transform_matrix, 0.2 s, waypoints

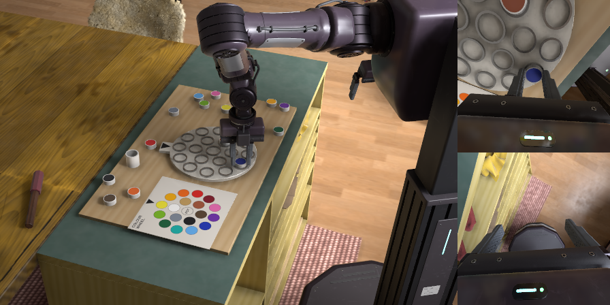R 375 -24 86, 27 1 -96, 1 -100 -1, 110. L 181 411 44, 0 0 -100, -10 -99 0, 30. Base. Camera -1139 719 1100, 78 -16 -61, -19 -98 2
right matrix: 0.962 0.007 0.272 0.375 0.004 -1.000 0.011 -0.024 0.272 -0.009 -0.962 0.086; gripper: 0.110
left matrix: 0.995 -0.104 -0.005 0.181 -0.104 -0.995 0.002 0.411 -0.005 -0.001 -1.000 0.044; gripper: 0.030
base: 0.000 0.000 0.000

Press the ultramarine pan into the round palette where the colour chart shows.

right matrix: 0.962 0.006 0.272 0.376 0.004 -1.000 0.011 -0.024 0.273 -0.010 -0.962 0.087
left matrix: 0.995 -0.103 -0.006 0.182 -0.103 -0.995 0.002 0.411 -0.006 -0.001 -1.000 0.044; gripper: 0.042
